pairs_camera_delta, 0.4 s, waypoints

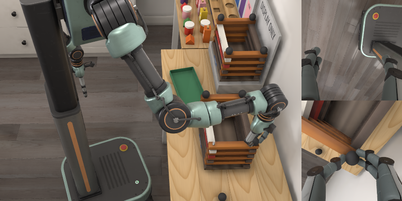R 371 143 1269, -1 64 77, 79 -47 40, 20, tips 0 -19 145, 12 17 146, -12 18 146. L -358 -85 1843, -1 64 77, 36 72 -59, 126, tips 0 75 145, 12 -74 147, -12 -74 147. Base. Camera 2044, 1 -64 -77

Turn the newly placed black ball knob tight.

R: position x=+0 y=-1 z=+1 rotation rx=-0.6 ry=+30.4 rz=+36.1 grip=-15 thumb thumb_x=+0 thumb_y=+22 thumb_z=-10 index index_x=+0 index_y=-17 index_z=-7 middle middle_x=+0 middle_y=-16 middle_z=-6 | L: position x=+0 y=+0 z=+0 rotation rx=+0.1 ry=+0.0 rz=+0.0 | base forward=+0 left=+0 turn_left=+0.0
